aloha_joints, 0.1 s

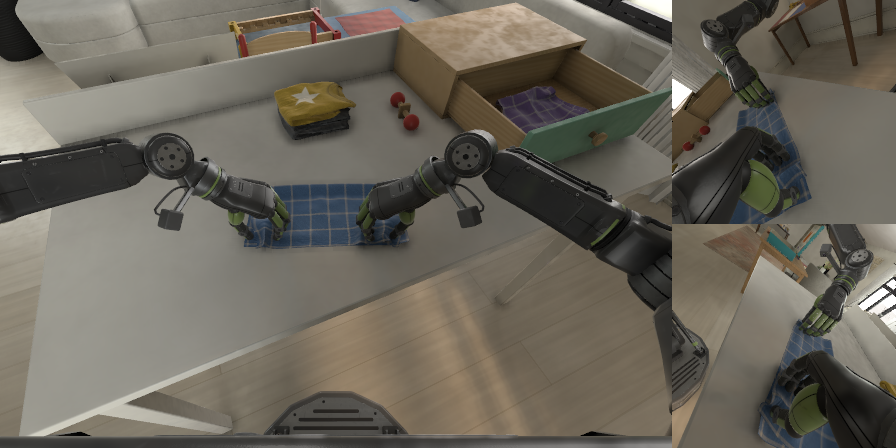R joints 56 41 -65 97 92 -66 -46, 444 -93 866, 0 3 -100, -1 100 3, 28, tips 15 27 124, 21 70 125, 4 70 125, -13 67 121, -28 68 109. L joints 81 51 -99 99 111 -47 -51, 443 144 867, 0 -2 -100, -7 100 -2, 37, tips 15 -20 124, 21 -72 125, 4 -73 126, -12 -71 122, -28 -73 109. Torso joints 419. Base. Head 0 54. Camera 96 1 1378, 59 0 -81, 0 -100 0
[1.412, 0.894, -1.730, 1.734, 1.943, -0.818, -0.894, 0.39, 0.015, -0.020, 0.124, 0.021, -0.072, 0.125, 0.004, -0.073, 0.126, -0.012, -0.071, 0.122, -0.028, -0.073, 0.109, 0.980, 0.717, -1.128, 1.696, 1.608, -1.147, -0.804, 0.30, 0.015, 0.027, 0.124, 0.021, 0.070, 0.125, 0.004, 0.070, 0.125, -0.013, 0.067, 0.121, -0.028, 0.068, 0.109, 0.419, 0.000, 0.000, 0.000, 0.000, 0.941]

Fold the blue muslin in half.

[1.410, 0.899, -1.726, 1.728, 1.949, -0.824, -0.905, 0.41, 0.015, -0.019, 0.124, 0.021, -0.074, 0.125, 0.004, -0.075, 0.126, -0.012, -0.074, 0.121, -0.027, -0.077, 0.109, 0.977, 0.722, -1.126, 1.694, 1.611, -1.147, -0.812, 0.36, 0.015, 0.021, 0.125, 0.021, 0.070, 0.125, 0.004, 0.069, 0.125, -0.013, 0.069, 0.121, -0.027, 0.072, 0.110, 0.419, 0.000, 0.000, 0.000, 0.000, 0.941]
